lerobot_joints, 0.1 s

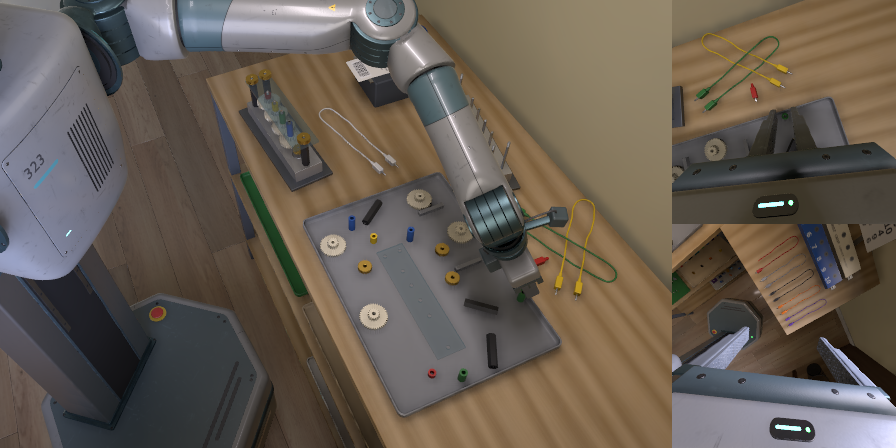R joints 22 131 -9 118 131 -87 15, 332 -503 1227, 0 0 -100, 0 -100 0, 128. L joints 90 18 -113 72 -109 66 92, 804 172 844, 37 21 -91, 49 -87 0, 26. Torso joints 698. Base. Camera 644 -458 1789, -17 57 -80, 97 26 -2
{"right_j1.pos": 22.0, "right_j2.pos": 130.8, "right_j3.pos": -8.6, "right_j4.pos": 117.6, "right_j5.pos": 131.4, "right_j6.pos": -87.3, "right_j7.pos": 15.3, "right_grip.pos": 100, "left_j1.pos": 90.3, "left_j2.pos": 18.4, "left_j3.pos": -113.5, "left_j4.pos": 72.0, "left_j5.pos": -109.4, "left_j6.pos": 66.2, "left_j7.pos": 91.9, "left_grip.pos": 20, "t1.pos": 698.1, "forward.pos": 0.0, "left.pos": 0.0, "turn_left.pos": 0.0}

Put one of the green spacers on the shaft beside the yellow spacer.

{"right_j1.pos": 22.0, "right_j2.pos": 130.7, "right_j3.pos": -8.6, "right_j4.pos": 117.7, "right_j5.pos": 131.4, "right_j6.pos": -87.3, "right_j7.pos": 15.4, "right_grip.pos": 100, "left_j1.pos": 89.5, "left_j2.pos": 17.9, "left_j3.pos": -114.4, "left_j4.pos": 71.1, "left_j5.pos": -109.7, "left_j6.pos": 65.0, "left_j7.pos": 92.3, "left_grip.pos": 20, "t1.pos": 698.6, "forward.pos": -0.1, "left.pos": 0.0, "turn_left.pos": 0.0}
